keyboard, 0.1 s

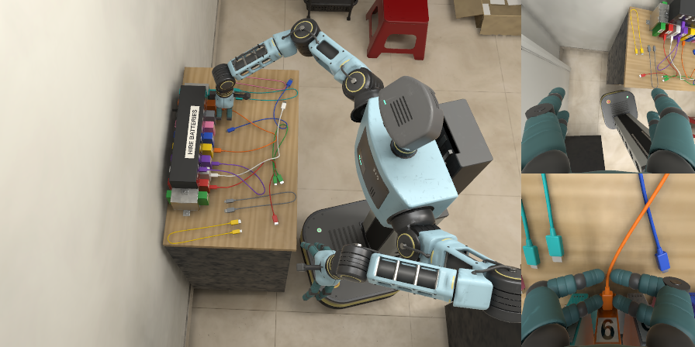R -149 1620 959, -5 100 0, -4 0 -100, 6, tips 19 -12 108, 19 10 108, -19 13 108, -19 -14 108. L 118 1281 284, -33 93 14, -1 -15 99, 112, tips 19 66 131, 19 -66 131, -19 -66 131, -19 66 131. Base. Camera 2435, -1 92 40, 100 1 0

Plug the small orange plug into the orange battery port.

R> r1 z9
